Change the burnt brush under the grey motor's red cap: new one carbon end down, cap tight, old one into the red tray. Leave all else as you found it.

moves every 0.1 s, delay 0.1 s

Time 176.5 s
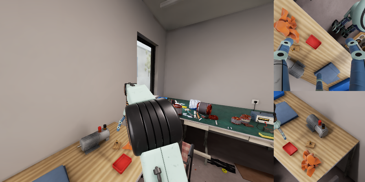C510 R492585383500600501459501409142t500418647i571541647m429541647e509527297 E435510

hold
B501499500
B503495500
B506489500
B510484500
B513479500
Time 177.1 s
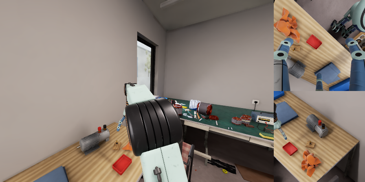C510 R492585383500600501459501409142t500418647i571541647m429541647e509527298 E435510

B515475500
B518471500
B519469500
B520466500
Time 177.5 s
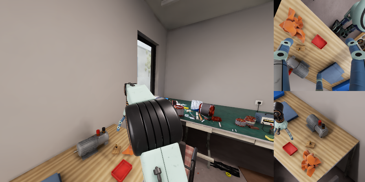C510 R492585383500600501459501409142t500418647i571541647m429541647e508527300 E435510

B521465500
B522465500
B522464500
B521465500
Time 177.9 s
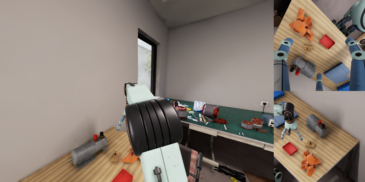C510 R492585383500600501459501409142t500418647i571541647m429541647e509527297 E435510

B520467500
B519469500
B517472500
B515476500
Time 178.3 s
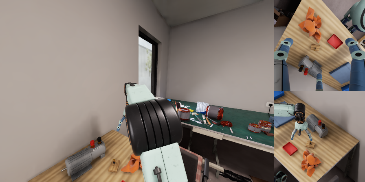C510 R492585383500600500459500409142t500418647i571541647m429541647e509527297 E435510

B512480500
B509485500
B506490500
B503496500
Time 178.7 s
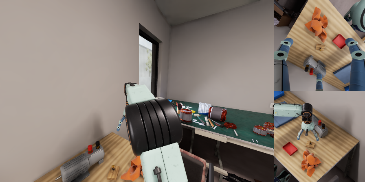C510 R492585383500600500459500409142t500418647i571541647m429541647e509527298 E435510

hold
hold
hold
hold
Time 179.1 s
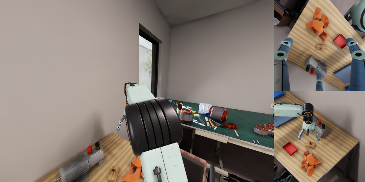C510 R492585383500600501459501409142t500418647i571541647m429541647e509527298 E435510

hold
hold
E504504
E524523
E555552
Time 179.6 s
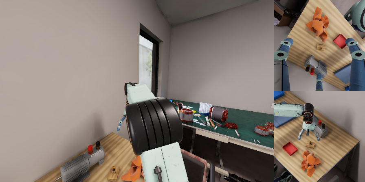C512 R497584383500600501457501410142t500418647i571541647m429541647e511526297 E436511

E585580
E601595
E596591
E571567
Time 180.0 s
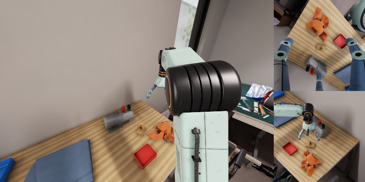C533 R557576374500600500426501433142t500418647i571541647m429541647e537518289 E459533

hold
hold
hold
hold
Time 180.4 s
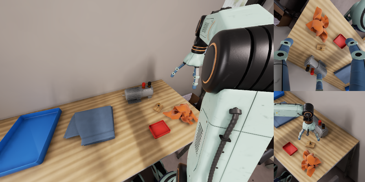C540 R576573366500600500417501444142t500418647i571541647m429541647e545515285 E466540

hold
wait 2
R494501504500506500500t500512500i490494500m510494500
R488503509500514500500
R482505514500523500500t500511500i491495500m509495500
